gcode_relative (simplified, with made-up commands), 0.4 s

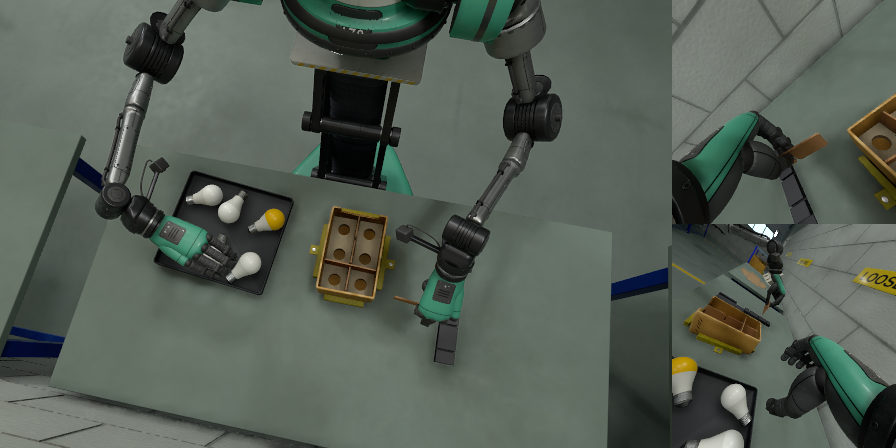R 492 -204 1030, 10 36 -93, 24 89 37, 64, tips 15 7 125, 21 86 126, 4 87 125, -12 87 122, -28 89 109. L 509 234 994, 1 1 -100, -100 9 -1, 0, tips 15 -39 124, 24 -52 126, 7 -52 125, -10 -42 56, -22 -41 51. Base. Camera 651 85 1941, -28 -6 -96, -20 98 -1

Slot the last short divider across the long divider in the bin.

T1 G91 G1 X0.0 Y0.0 Z0.0 A0.0 B0.0 C0.0 S64.2
T2 G91 G1 X-54.8 Y-69.5 Z7.7 A0.3 B0.3 C-4.3 S0.0
